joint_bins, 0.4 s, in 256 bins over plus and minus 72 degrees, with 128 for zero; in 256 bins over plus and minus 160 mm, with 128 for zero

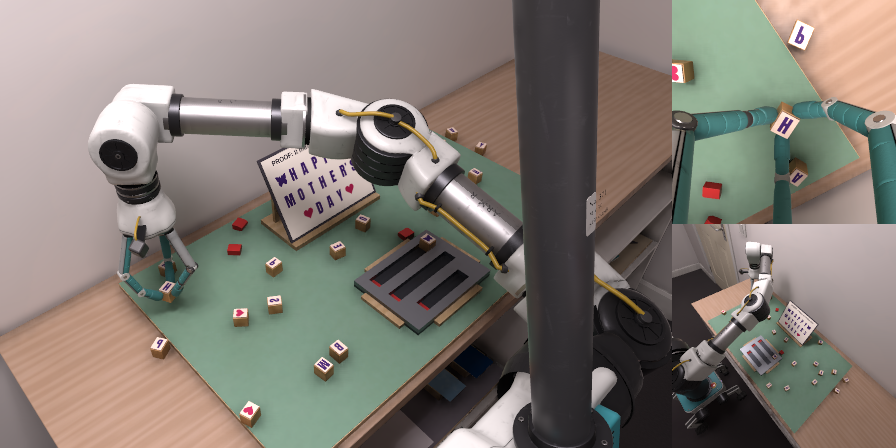R joints 126 1 -100 52 -70 95 -155, 674 116 70, 1 0 -100, 91 42 0, 19, tips 0 -13 198, 15 7 199, -17 7 199. Torso joints 152. Base. Camera 11 351 780, 55 -51 -66, -68 -73 0

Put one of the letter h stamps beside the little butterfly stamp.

135 158 125 167 130 124 185 6 128 128 128 128 128 128 128 128 128 128 128 128 128
